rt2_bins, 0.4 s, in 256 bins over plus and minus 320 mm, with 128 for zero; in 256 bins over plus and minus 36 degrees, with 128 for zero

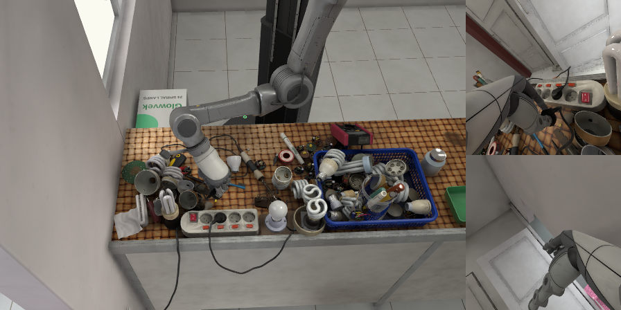R 665 128 836, 5 100 -4, 95 -3 32, 104, tips 9 -10 133, 25 112 135, 7 113 135, -11 113 131. L 570 249 83, -6 1 -100, -4 -100 -1, 3, tips 16 -36 134, 18 -64 135, 7 -47 74, -11 -43 66. Camera 997 716 1144, -43 -39 -81, -68 74 0

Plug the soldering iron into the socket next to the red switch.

0 128 128 128 128 128 128 0 128 128 128 128 128 128 128 128 128 128 128 128 147 136 138 125 94 133 255 128 128 128 128 128 128 128 128 126 128 127 126
